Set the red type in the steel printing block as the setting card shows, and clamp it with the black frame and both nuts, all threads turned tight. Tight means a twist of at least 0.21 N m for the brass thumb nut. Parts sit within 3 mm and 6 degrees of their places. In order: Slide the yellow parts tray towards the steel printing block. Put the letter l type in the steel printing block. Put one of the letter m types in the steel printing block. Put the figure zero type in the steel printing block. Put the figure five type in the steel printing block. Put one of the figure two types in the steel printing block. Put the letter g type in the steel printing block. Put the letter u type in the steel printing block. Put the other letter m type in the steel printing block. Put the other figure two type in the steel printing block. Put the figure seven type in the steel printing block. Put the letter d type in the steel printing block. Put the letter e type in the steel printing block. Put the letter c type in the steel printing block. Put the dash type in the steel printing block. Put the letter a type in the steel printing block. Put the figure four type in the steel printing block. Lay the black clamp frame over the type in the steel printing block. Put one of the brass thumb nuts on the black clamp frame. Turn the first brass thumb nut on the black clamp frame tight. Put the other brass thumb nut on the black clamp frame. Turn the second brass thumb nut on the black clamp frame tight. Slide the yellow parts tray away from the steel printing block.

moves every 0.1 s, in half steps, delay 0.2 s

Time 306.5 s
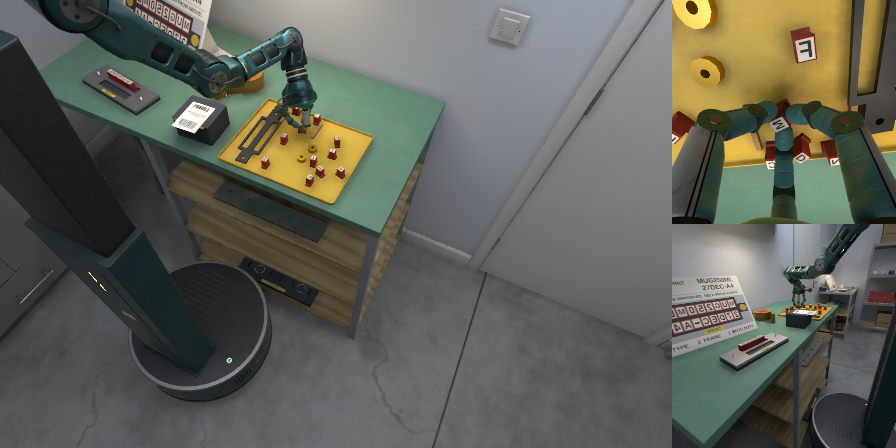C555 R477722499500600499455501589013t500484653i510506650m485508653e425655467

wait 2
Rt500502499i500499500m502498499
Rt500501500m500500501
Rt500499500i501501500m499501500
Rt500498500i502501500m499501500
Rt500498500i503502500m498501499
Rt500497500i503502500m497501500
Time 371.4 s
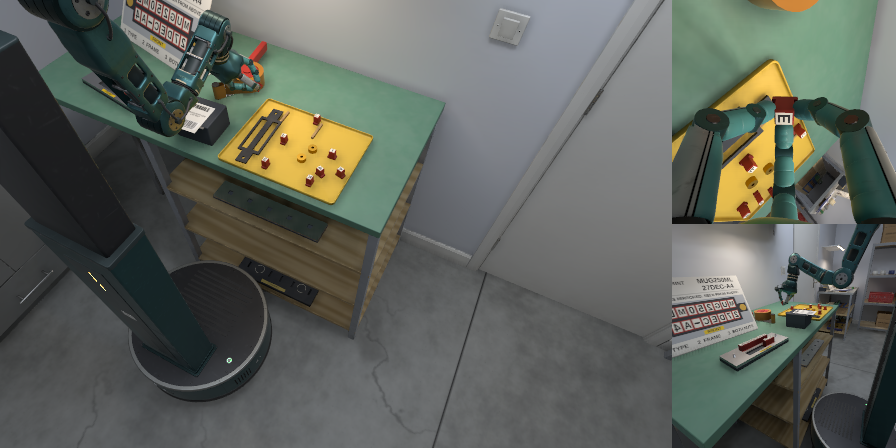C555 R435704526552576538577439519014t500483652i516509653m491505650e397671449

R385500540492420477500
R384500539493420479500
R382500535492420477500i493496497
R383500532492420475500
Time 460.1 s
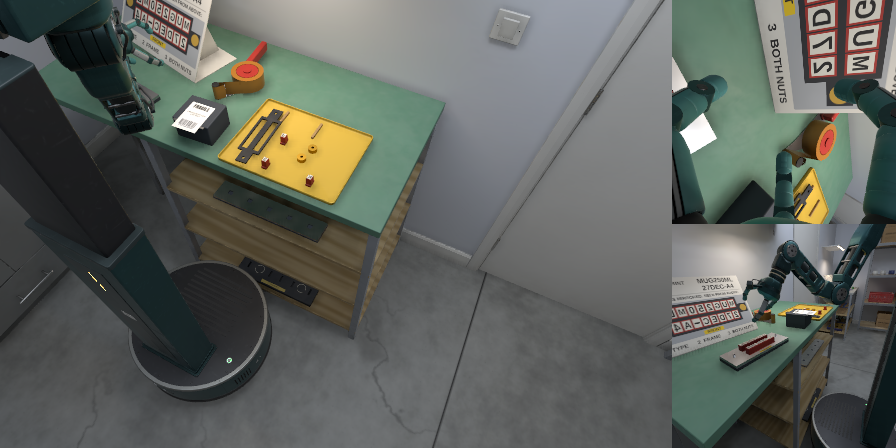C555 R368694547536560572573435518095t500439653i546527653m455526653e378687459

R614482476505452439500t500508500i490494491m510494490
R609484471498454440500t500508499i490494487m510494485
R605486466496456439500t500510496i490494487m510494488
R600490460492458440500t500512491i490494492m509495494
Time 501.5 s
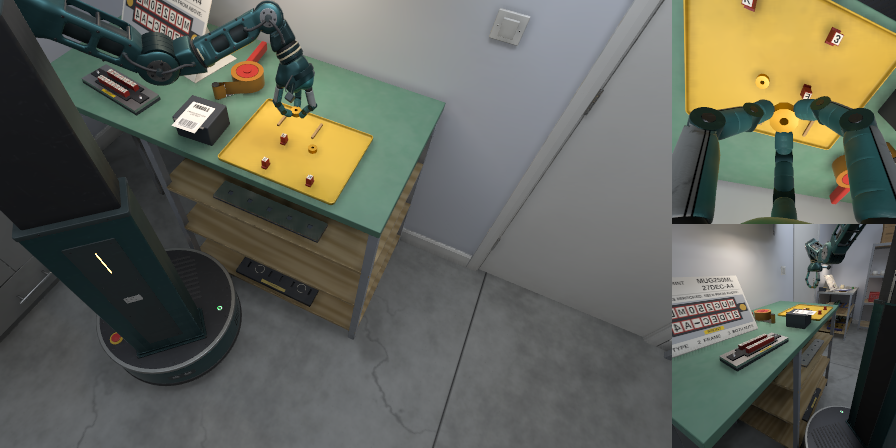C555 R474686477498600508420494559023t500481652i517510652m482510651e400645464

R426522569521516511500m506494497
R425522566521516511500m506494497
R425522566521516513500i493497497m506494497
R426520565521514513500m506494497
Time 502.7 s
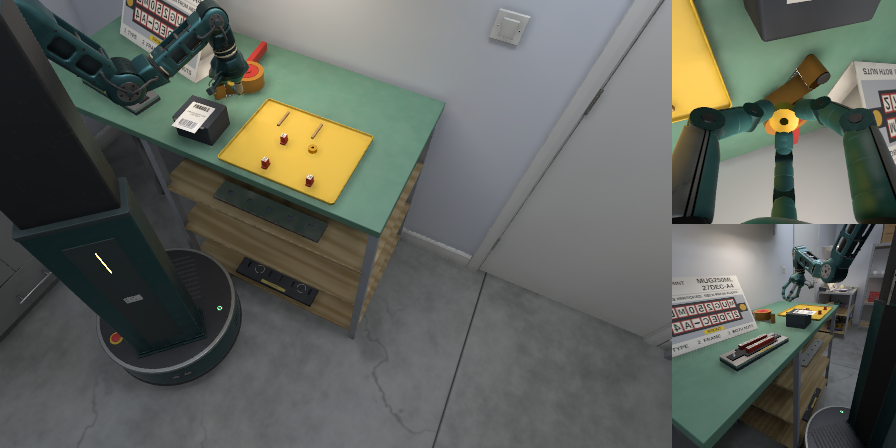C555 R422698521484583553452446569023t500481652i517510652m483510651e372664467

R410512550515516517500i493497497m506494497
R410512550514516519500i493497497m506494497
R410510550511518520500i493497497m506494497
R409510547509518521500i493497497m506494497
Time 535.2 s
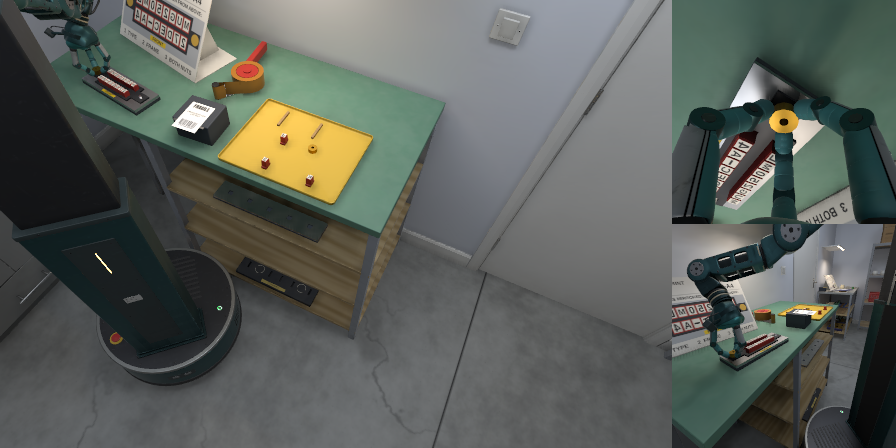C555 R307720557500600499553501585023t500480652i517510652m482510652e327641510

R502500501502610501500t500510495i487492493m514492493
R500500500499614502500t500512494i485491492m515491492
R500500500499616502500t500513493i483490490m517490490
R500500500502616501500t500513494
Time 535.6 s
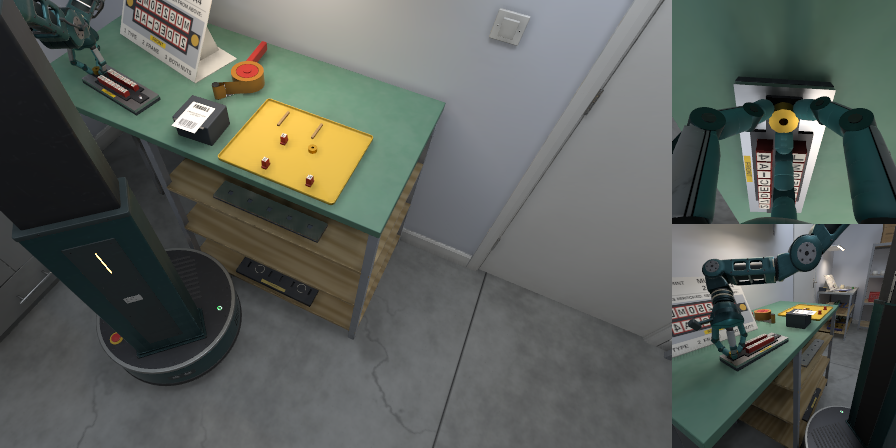C555 R307721557501600500596499528023t500481652i517510652m483510652e332656495

R501500498503614499500
R501498498501612498500
R500500500500610500500
R498500499502596501500
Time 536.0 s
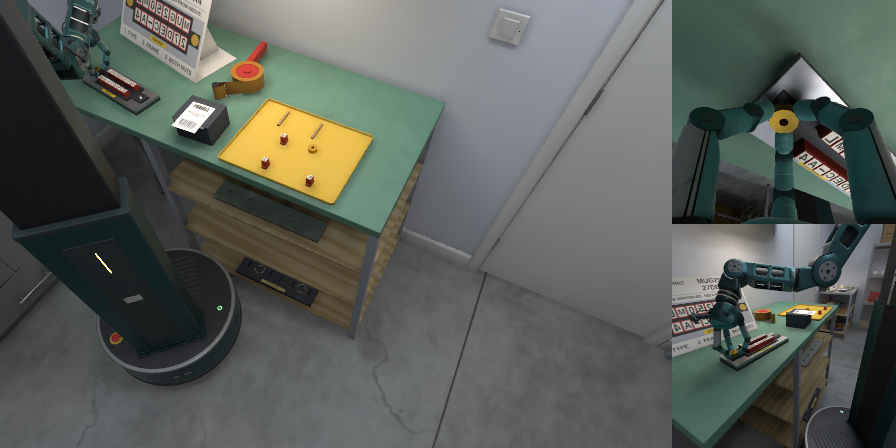C555 R307721557500600499577499436022t500481652i516509652m483510651e332665481

R498498499502554501500
R500498500500518500500
Rt500510495i486492493m514492493
R497498501501500498500t500508496i489493494m511493494
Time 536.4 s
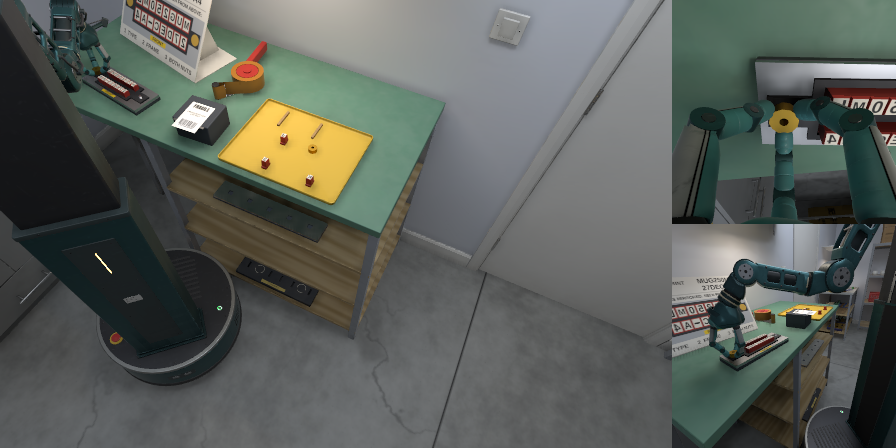C555 R307721557499600500541500409022t500481652i516510652m483510651e331667477

hold
R500498500t500509496i487492493m512493494
Rt500507497i490494495m509495495
Rt500502499i497498499m503498499
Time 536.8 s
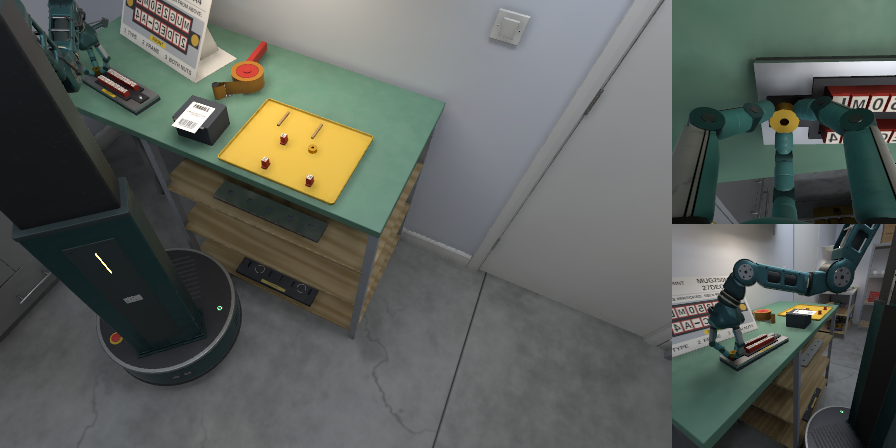C555 R307721557500600500541500409023t500481651i517510652m483510651e330667477

Rt500499500i501500500m499500500
Rt500499500i501501500
Rt500498500i501501500m499501500
Rt500498500i502501500m498501500
Rt500497500i503501500m497502500
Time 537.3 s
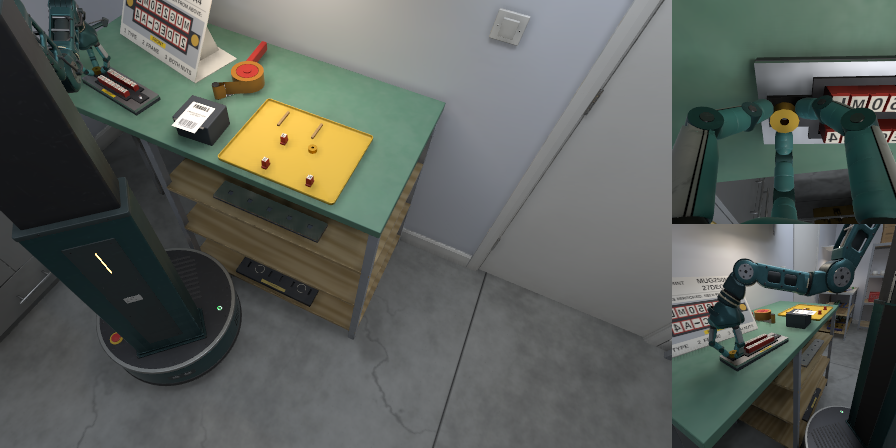C555 R307720557500600500541500409028t500478652i520511652m480511652e330667477

Rm498501500
Rt500497500i502501500m498501500
Ri502501500
R500500500500490500500t500498501m499501500
R501500498498452499500
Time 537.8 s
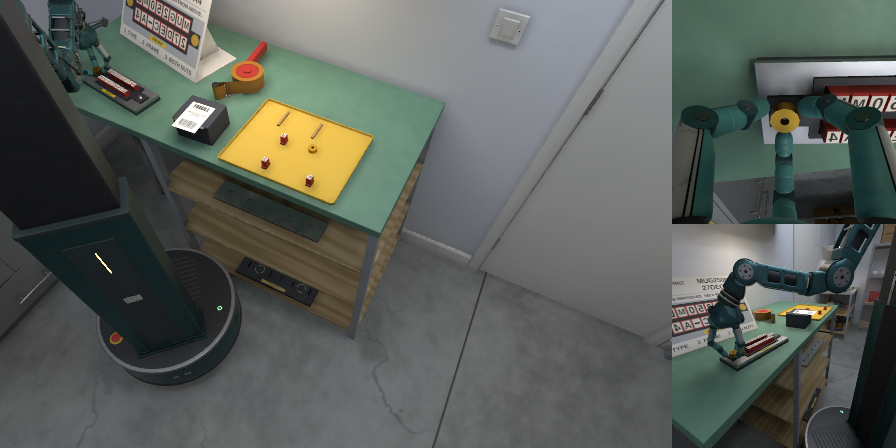C555 R307720557500600500541500409034t500475652i522513652m478513652e330667477

R501500498498414499500
R500500500500394500500
R501500503501388503500
R500500504499386502500
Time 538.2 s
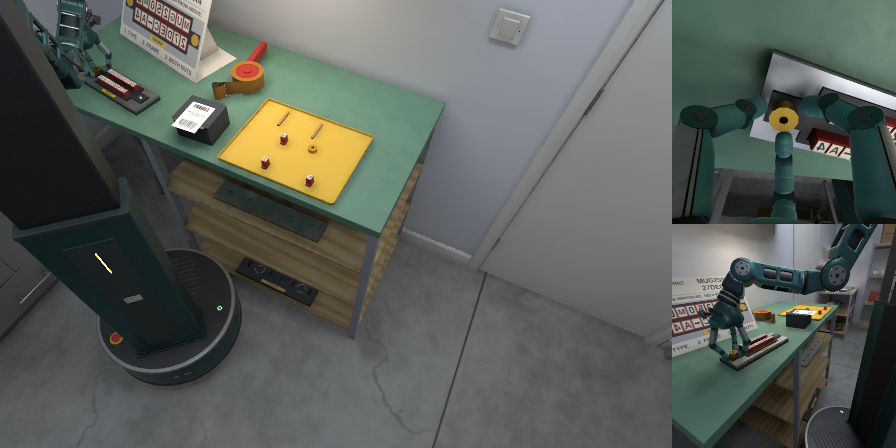C555 R307721556501600500583499444036t500473653i523513652m477513652e332665482

R501500503500384500500
R499498502500384500500
R500500500498386499500m499501501
R500500500497392501500
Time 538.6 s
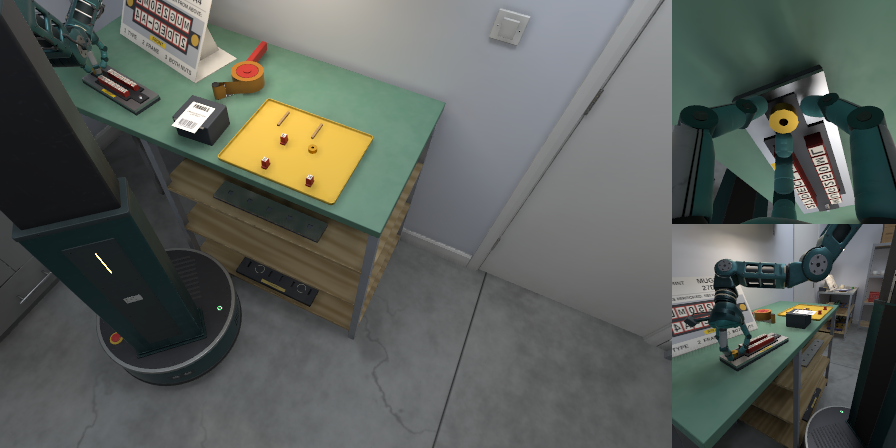C555 R307721557500600501592499538036t500473653i523513652m478513652e332655496

R500498500497398501500
R502498501500426500500
R500498500500468500500
hold
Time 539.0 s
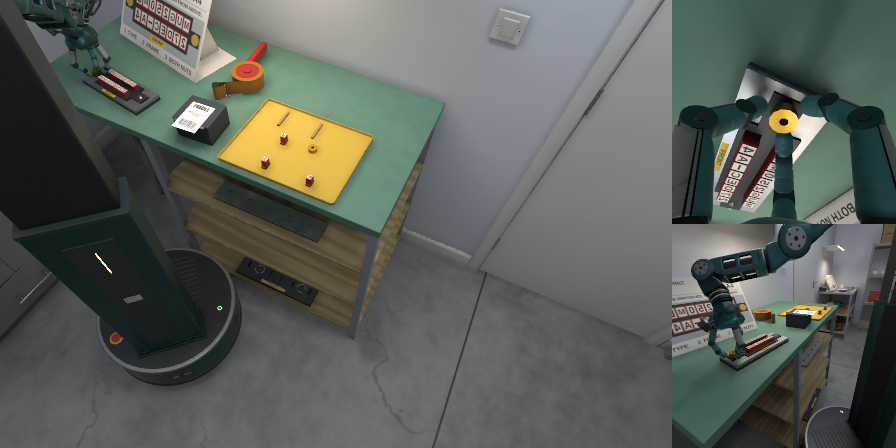C555 R307720557500600500554500584036t500473653i523513652m477513653e327640510

hold
R501500498500500500500t500504500i497498500m503498500
Rt500506500i496498500m505497500
R499502502i496498500
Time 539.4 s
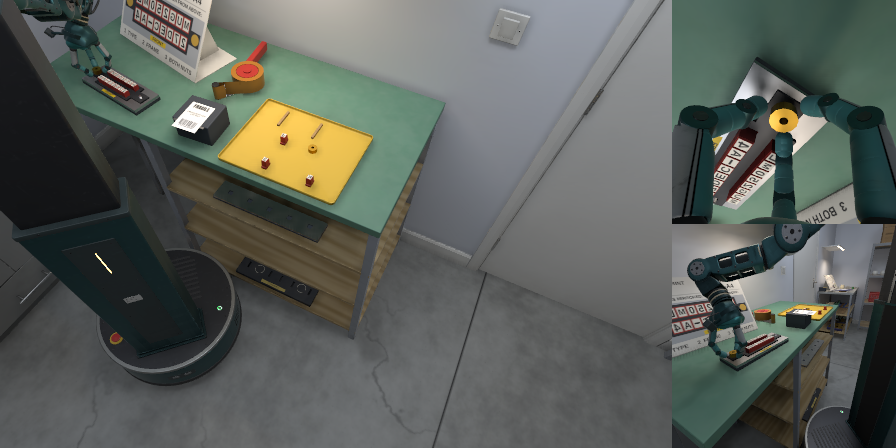C555 R307720557500600500551500586033t500476653i522513652m478512653e327639511

Rt500505500i496497500m505497500
Rt500502499i498499499m503498499
R500500500t500508496i491495496m510494495
R500500500500508500500t500512494i486492492m515491491
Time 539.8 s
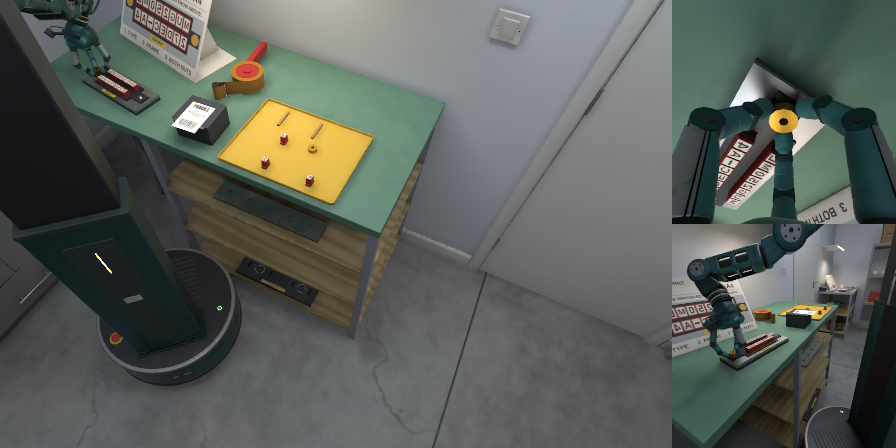C555 R307720557500600500551500586026t500479653i518511653m482511653e327639512

R499500502500542500500t500509496i490494495m511493494
R499500502500576500500t500509496i489494495m512493494
R500498500500596500500t500511495i489494494m514492493
R500498500502608501500t500512494i487492493m516491491
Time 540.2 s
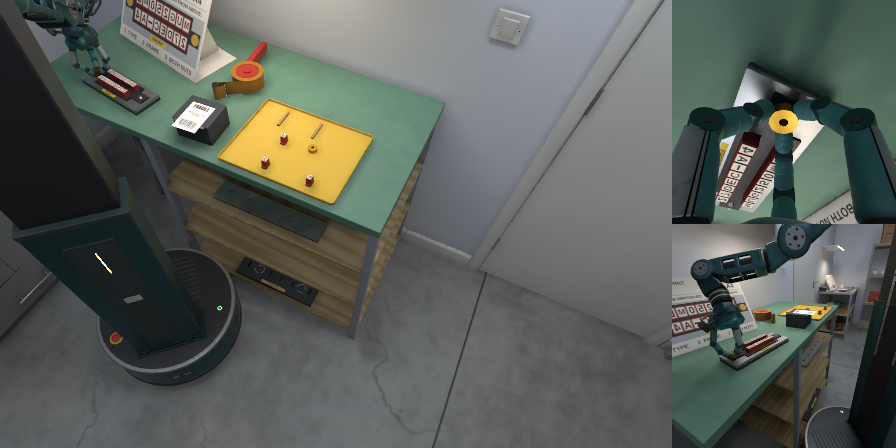C555 R307721557500600500574500567023t500480652i517510651m483510652e329646506

R500500500502612501500t500514494i485491492m517490490
R500500500500614500500i484491491m518489489
R500498500500614500500t500514494
R500498500500614500500
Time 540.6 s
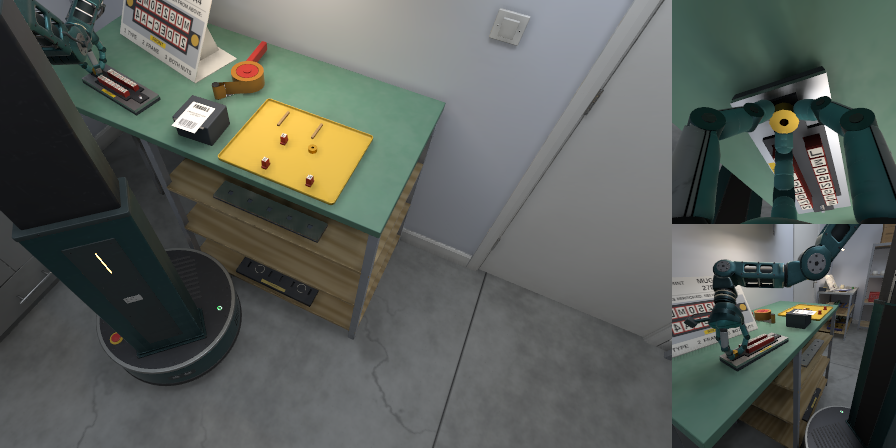C555 R307721557500600499599500489022t500481652i517510651m483510652e333660490

R500500500502612501500m518490490
R501498498503608499500
R500498500503586499500
R499498502500542500500
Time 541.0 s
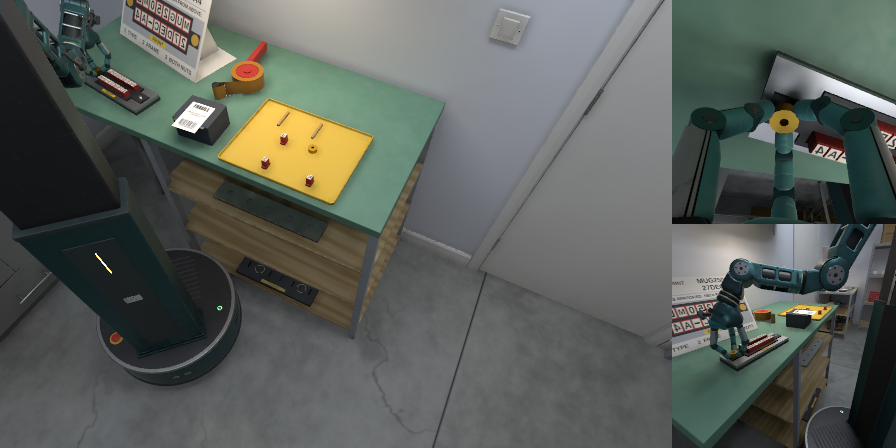C555 R307721557500600500558500418022t500481652i517510651m483510652e331666478

R500498500500512500500t500512495i486492493m516491492
Rt500509496i490494495m512493494
hold
Rt500505498i494497498m507496497
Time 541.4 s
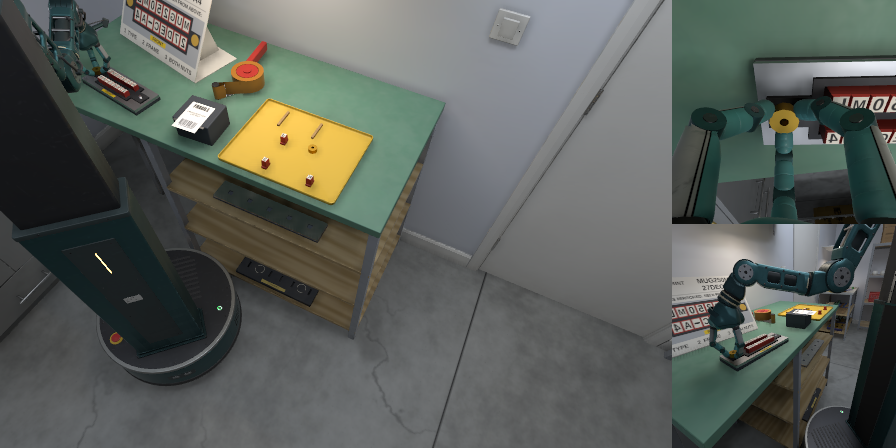C555 R307721557500600500541500409023t500481652i517510652m483510652e330667477

R500498500t500501500i499500500m501499500
Rt500499500i501500500m499500500
Rt500499499m499501499
Rt500498499i501501499m499501499
Rt500498500i502501500m498501500
Rt500495500i504502500m496502500
hold
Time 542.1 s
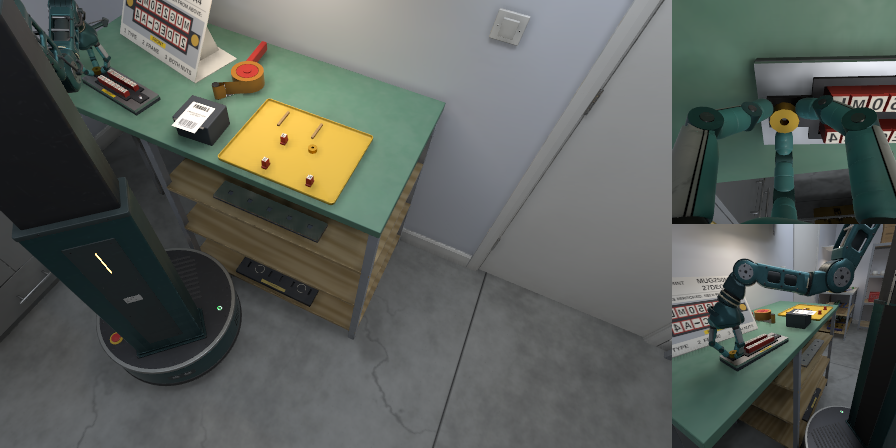C555 R307720557500600500541500409029t500478652i519511652m480511652e330667477

Rt500497500
hold
R500500500500480500500
R501500498500438500500
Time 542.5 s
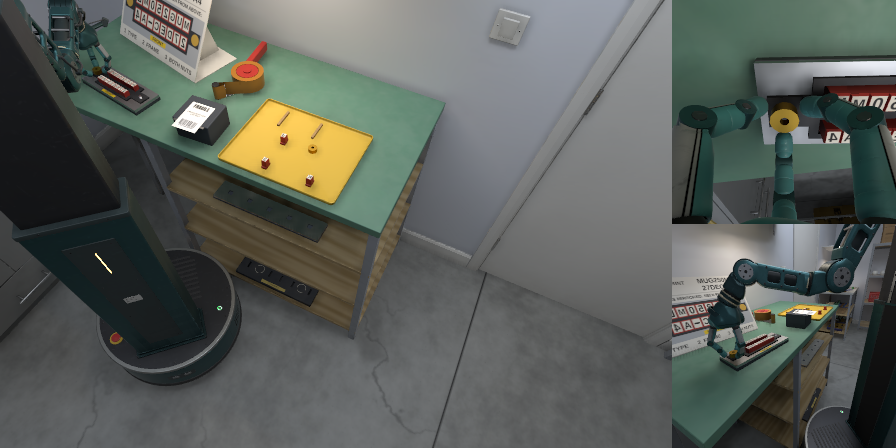C555 R307721557500600500543500410036t500474652i523513652m477513652e330667477

R501500498498406499500
R499500502500392500500
R500500504499386502500
R501500503499384502500
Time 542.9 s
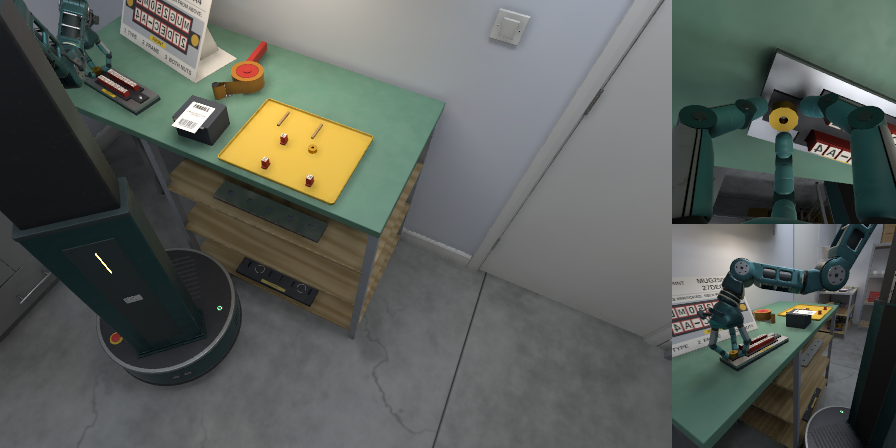C555 R307721557501600500586499449036t500474652i523513652m477513652e332664483

R499498502499384502500
R500498500500386500500
R503500499498388499500
R500500500498394499500
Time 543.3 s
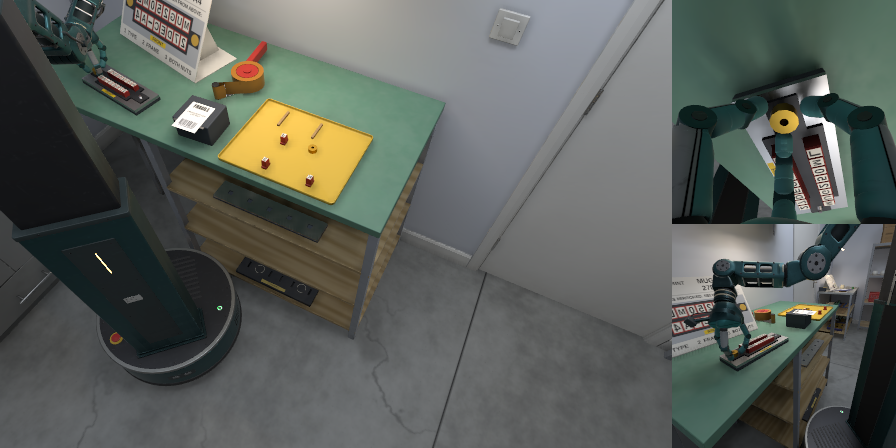C555 R307721557500600501594499534036t500474652i523513652m477513652e332654497

R499498502498402499500
R500500500497436501500m498501501
hold
hold
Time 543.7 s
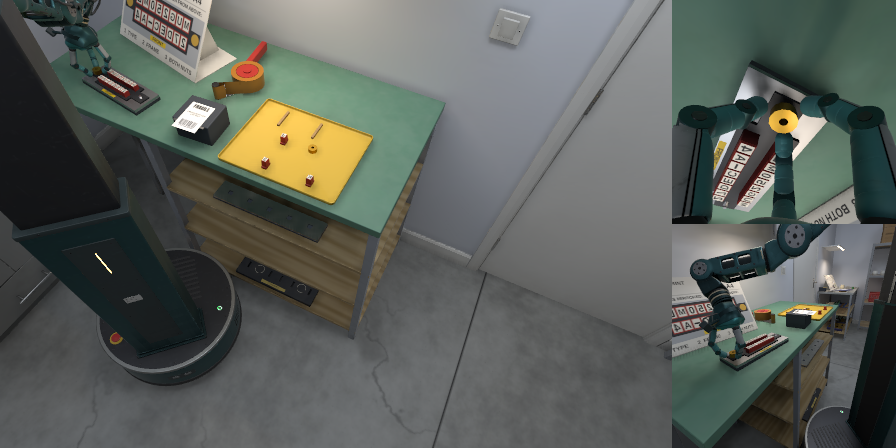C555 R307721557499600499551501586036t500474652i523513652m477513652e327639512

R501498498
hold
hold
hold
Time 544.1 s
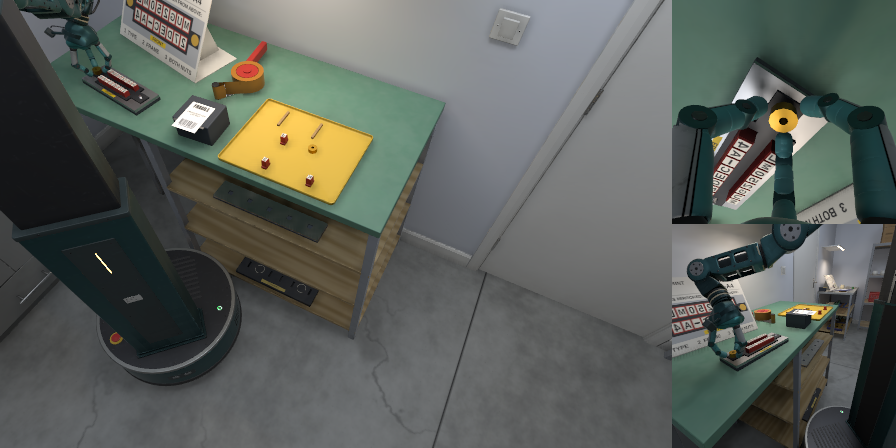C555 R307720557500600500551501586036t500474652i523513652m477513652e327638512

hold
hold
R502500501
hold
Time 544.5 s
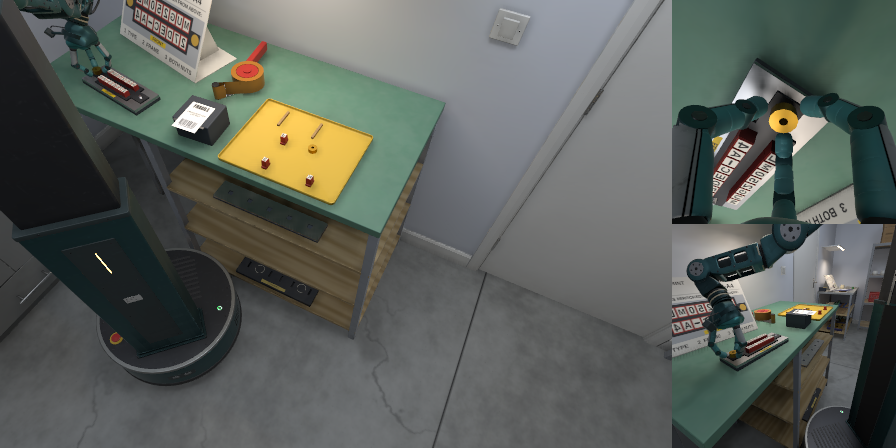C555 R307720557500600499551501586036t500474652i523513652m477513652e327638512

hold
hold
R500502500t500504500i497498500m504498500
hold
Rt500504500i497498500m504498500
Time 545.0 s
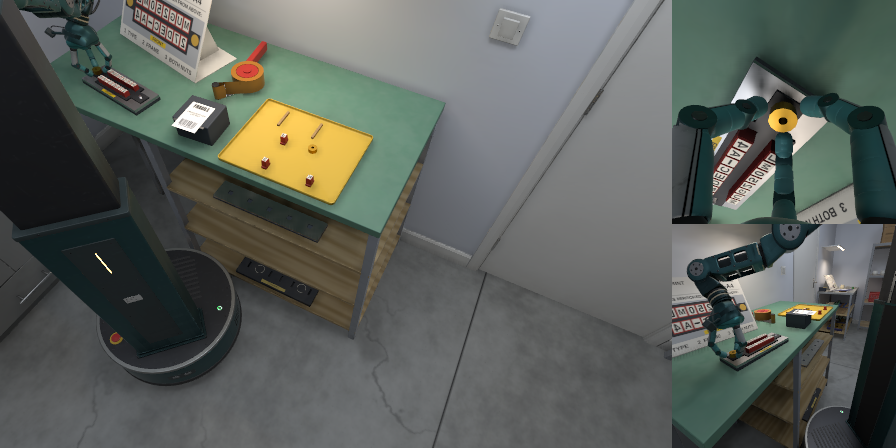C555 R307720557500600499551501586036t500474652i523513652m477513652e327638512

Rt500504500i497498500m504498500
Rt500504500i497498500m504498500
Rt500499500i499499500m501499500
Rt500505498i495497498m507496497
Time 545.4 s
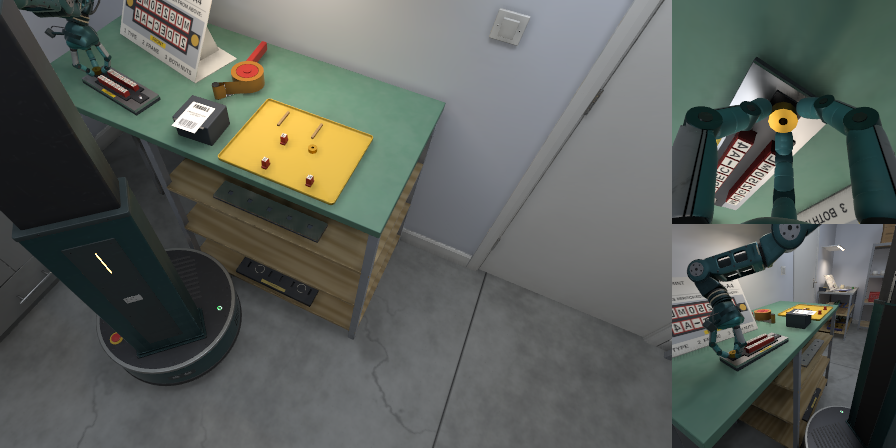C555 R307721557500600500551501586026t500478652i518511652m482511653e327638512

Rt500511495i488493494m514492493
Rt500515493i483490490m518489489
hold
R499500502501516498500m517490490
R499500502501552498500t500510496i490494495m511493494
R499500502502578501500i490494495m512493494
